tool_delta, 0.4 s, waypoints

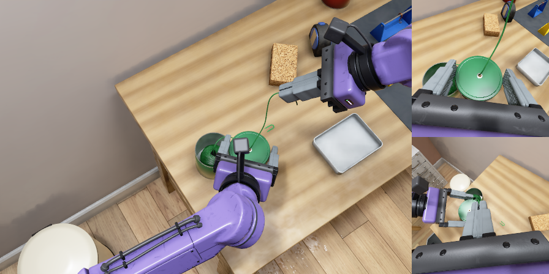R 141 616 350, -72 69 10, 14 0 99, 1. L 87 756 303, 21 57 79, 97 0 -26, 83. Camera 892, 0 92 40, 100 0 0

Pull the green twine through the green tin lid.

R526527502500500500504 L491442506500500500490
